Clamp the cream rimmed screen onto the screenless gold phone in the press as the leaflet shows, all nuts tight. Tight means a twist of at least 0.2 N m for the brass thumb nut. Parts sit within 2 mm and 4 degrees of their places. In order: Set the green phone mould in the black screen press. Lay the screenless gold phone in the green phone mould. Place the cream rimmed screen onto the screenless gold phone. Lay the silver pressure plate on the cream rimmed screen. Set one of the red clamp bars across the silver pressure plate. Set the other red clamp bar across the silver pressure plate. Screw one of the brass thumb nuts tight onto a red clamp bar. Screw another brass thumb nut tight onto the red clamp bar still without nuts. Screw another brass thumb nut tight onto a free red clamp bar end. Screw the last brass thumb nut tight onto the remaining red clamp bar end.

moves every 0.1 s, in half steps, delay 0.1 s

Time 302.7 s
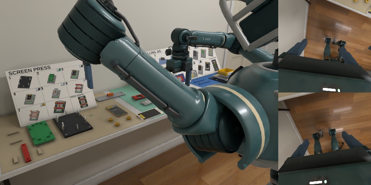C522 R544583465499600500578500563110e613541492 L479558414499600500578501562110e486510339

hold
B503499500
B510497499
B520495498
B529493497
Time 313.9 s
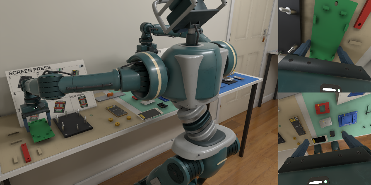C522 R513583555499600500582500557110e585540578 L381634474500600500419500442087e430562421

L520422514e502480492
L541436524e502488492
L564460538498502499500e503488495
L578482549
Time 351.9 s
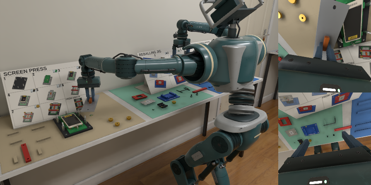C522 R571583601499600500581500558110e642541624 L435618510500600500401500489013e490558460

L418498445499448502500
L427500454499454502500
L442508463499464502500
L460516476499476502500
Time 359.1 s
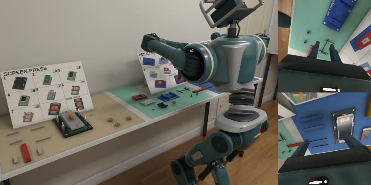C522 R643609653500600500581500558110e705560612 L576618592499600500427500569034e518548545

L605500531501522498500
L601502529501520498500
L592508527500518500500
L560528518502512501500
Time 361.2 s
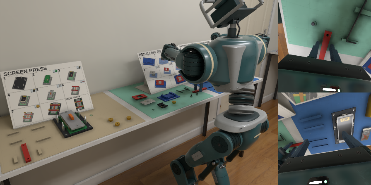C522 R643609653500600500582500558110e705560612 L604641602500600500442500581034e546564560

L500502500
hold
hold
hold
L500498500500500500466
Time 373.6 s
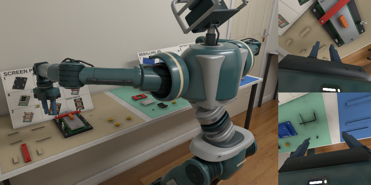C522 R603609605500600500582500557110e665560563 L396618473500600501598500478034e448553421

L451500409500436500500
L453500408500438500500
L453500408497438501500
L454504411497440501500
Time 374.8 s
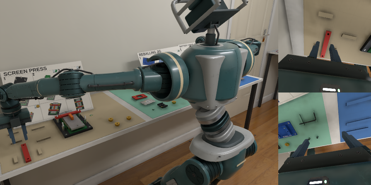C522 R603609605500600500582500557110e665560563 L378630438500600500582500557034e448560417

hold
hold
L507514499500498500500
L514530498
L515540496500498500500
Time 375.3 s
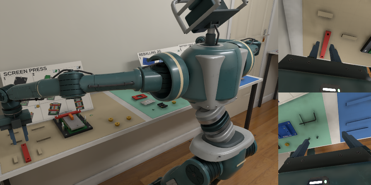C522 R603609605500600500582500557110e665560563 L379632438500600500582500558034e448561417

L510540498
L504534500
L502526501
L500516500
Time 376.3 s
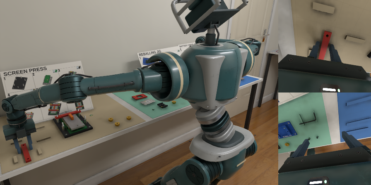C522 R603609605500600500582500557110e665560563 L381642438500600500581500558034e448564416

hold
hold
hold
hold
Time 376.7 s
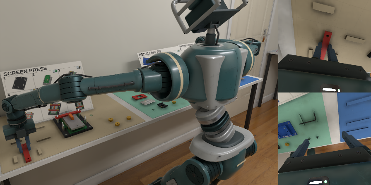C522 R603609605500600500582500557110e665560563 L381642438500600500581500558019e448564416

hold
L500490500
L500474500
L500452500
L500434500
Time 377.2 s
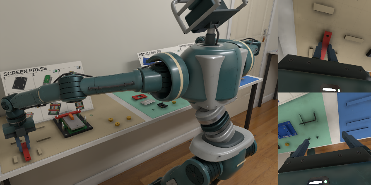C522 R603609605500600500582500557110e665560563 L381639438500600500581500558019e449563415

L506424505498506499500
L520422519498518499500e511474477
L535436537500534500500
L553462555500552500500
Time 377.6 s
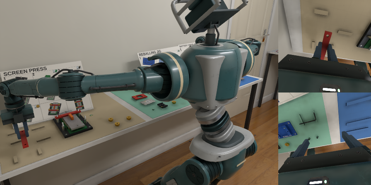C522 R603609605500600500582500557110e665560563 L382623440500600500585500553019e450558410

L564484564499564497500
L570494572501570498500
L572500572501570498500
L572500572501570498500
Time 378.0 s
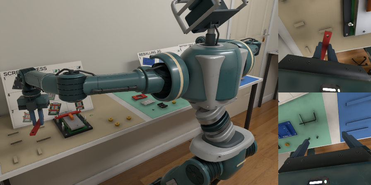C522 R603609605500600500582500557110e665560563 L396618454500600500600500509019e452558405

L572502572501570498500
L571500574501570498500
L571500574500570500500e491482527
L569500569500568500500e490484531
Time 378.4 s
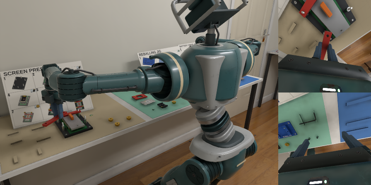C522 R603609605500600500582500557110e665560563 L411618470500600500590500456019e451557407

L558504559501558498500e491492527
L544514546501544498500e492496525
L528520529500528500500e494496522
L513524511e497498510
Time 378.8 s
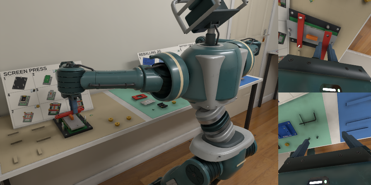C522 R603609605500600500582500557110e665560563 L424619483500600500562500422019e449555414

L504524502
L498522499
L498516499500500500500
L500510500
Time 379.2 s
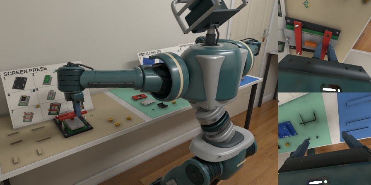C522 R603609605500600500582500557110e665560563 L426625485500600500558500419019e449555415

hold
L500502500
hold
hold
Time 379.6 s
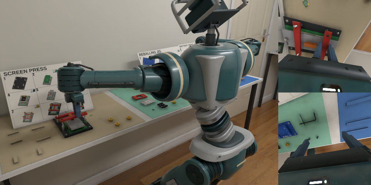C522 R603609605500600500582500557110e665560563 L426626485500600500558500419019e449555416

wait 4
L500504500
L499510502503500499500
L499512502
L500510500500500500500
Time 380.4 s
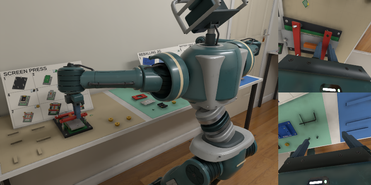C522 R603609605500600500582500557110e665560563 L426628485500600501558501419019e449556416

L500512500
L500518500
L500520500
L500518500
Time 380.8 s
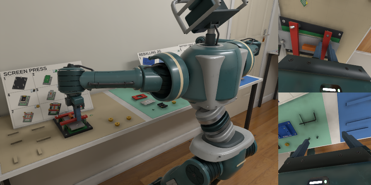C522 R603609605500600500582500557110e665560563 L426631485500600501558500419019e449556416

L500510500
hold
hold
L500500500500500500515
hold
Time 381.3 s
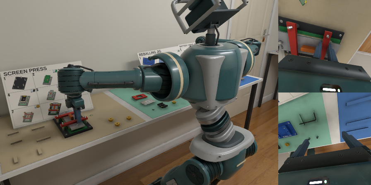C522 R603609605500600500582500557110e665560563 L426633485500600501558501419019e448557417

hold
hold
hold
hold
L500482500
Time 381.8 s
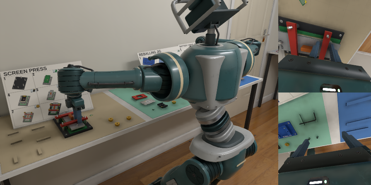C522 R603609605500600500582500557110e665560563 L426633485500600501558501419034e448557417

L504462502500500500505
L518442509500502500500
L536434517500506500500
L561450530500512500500
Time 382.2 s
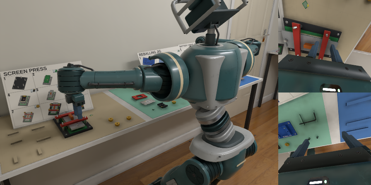C522 R603609605500600500582500557110e665560563 L427625486500600501558501418039e449555416

L582474542500514500500e496480527
L591492546498516499500
L593498547498518499500
L595502548501516498500
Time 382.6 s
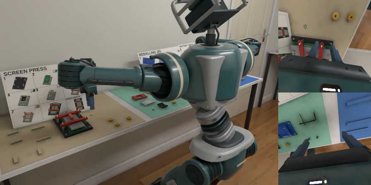C522 R603609605500600500582500557110e665560563 L444618494499600501549501413039e448552421

L595502548501516498500
L595500548500518500500e499478571
L593500547500516500500e503478577
L595500548501516498500e507480581
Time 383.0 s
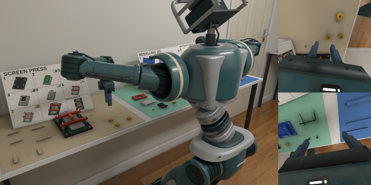C522 R603609605500600500582500557110e665560563 L465618505499600500537500407039e447548434

L595500546501518498500
L595500548500518500500
L595500548500516500500
L596500549501516498500
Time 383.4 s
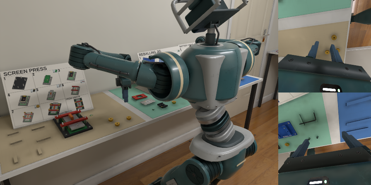C522 R603609605500600500582500557110e665560563 L485618516499600500525500403039e450544453

L593500547501516498500e540488588
L593500547500516500500
L595500548500518500500
L595500548501518498500
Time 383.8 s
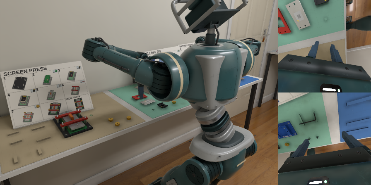C522 R603609605500600500582500557110e665560563 L507618527499600500512500401039e459542474

L593500547501516498500
L595500548500516500500
L595500548500516500500
L595500546501518498500
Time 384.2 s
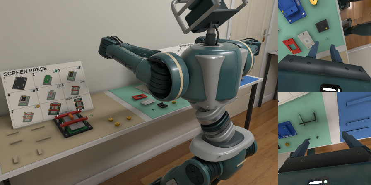C522 R603609605500600500582500557110e665560563 L527618538499600500499500400039e473543492

L593500547503518499500
L589504545503516499500
L580512541500514500500
L551530527500508500500
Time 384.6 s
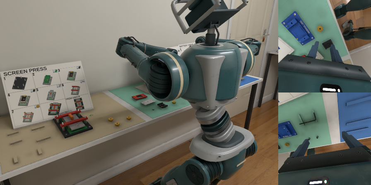C522 R603609605500600500582500557110e665560563 L548618548500600500486500401039e490546505

L522548510503504499500
L505548504
L499536502
L500522500500500500500
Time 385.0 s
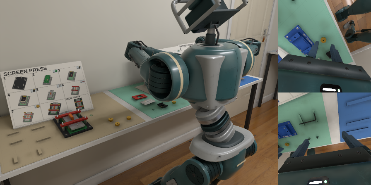C522 R603609605500600500582500557110e665560563 L555627552500600500482500402039e498552509

L498512499
hold
hold
hold
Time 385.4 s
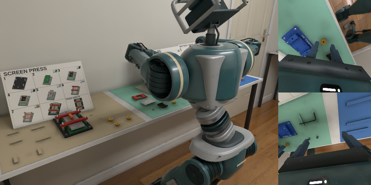C522 R603609605500600500582500557110e665560563 L555630552500600500482500402039e498554509

L496512503500492500500
L493526505500486500500
L496536505501488498500
L496538503500492500500
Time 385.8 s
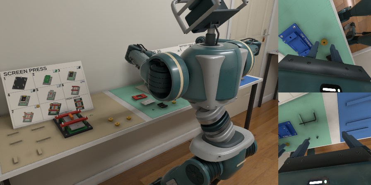C522 R603609605500600500582500557110e665560563 L554634553500600500488500401039e498555509

L499530502
L500522500500500500500
L500514500
hold
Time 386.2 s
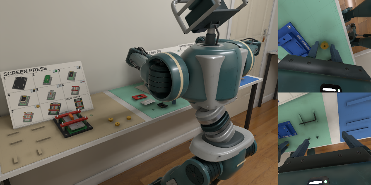C522 R603609605500600500582500557110e665560563 L554640553500600500491500400039e499559510

L500502500
hold
hold
hold
L500500500500500500461
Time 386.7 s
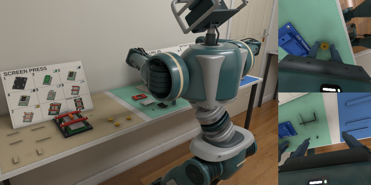C522 R603609605500600500582500557110e665560563 L554641553500600500491500400039e499560510

hold
hold
hold
hold
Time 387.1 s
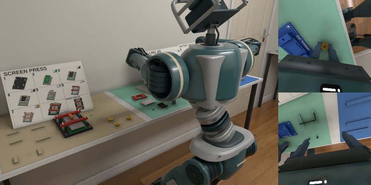C522 R603609605500600500582500557110e665560563 L554641553500600500491500400024e499560510

hold
L500490500
L500472500
L499448502
L496428498
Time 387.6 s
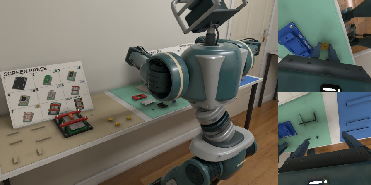C522 R603609605500600500582500557110e665560563 L554636553500600500491500400024e498558510

L484420492500494500500
L462424482500486500500
L438442468498478499500
L418468458498470499500
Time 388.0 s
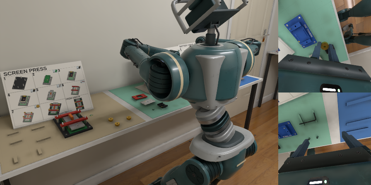C522 R604609605500600500582500557110e665560563 L548620550500600501498501400024e493548506

L407488453497466501500
L403496453499464502500
L401496452499464502500e427478431
L402496450498464499500
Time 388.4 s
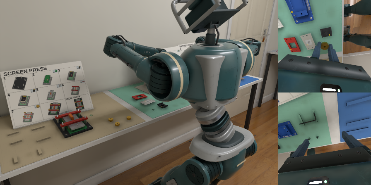C522 R603609605500600500582500557110e665560563 L528617540500600501524501403024e475543494

L404494451498464499500
L402496450499464502500
L404496451499466502500
L404496451497466501500
